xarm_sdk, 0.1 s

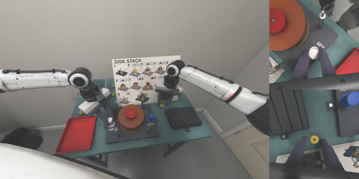R 527 -67 896, 0 0 -100, -4 100 0, 42. L 325 199 924, -9 -26 -96, -95 30 0, 26. Base. Head 15 45. Camera 149 20 1367, 69 18 -71, 25 -97 0
right.set_servo_cartesian([527.4, -67.0, 895.8, -179.9, 0.0, -177.9])
right.set_gripper_position(279)
left.set_servo_cartesian([325.2, 198.7, 924.0, 179.9, -15.9, -107.6])
left.set_gripper_position(170)
base.move(0.0, 0.0, 0.0)
head.move(14.6, 44.9)

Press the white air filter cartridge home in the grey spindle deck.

right.set_servo_cartesian([527.4, -67.1, 895.8, -180.0, -0.1, -178.0])
left.set_servo_cartesian([326.5, 197.9, 916.0, 179.9, -16.0, -107.6])
left.set_gripper_position(1)
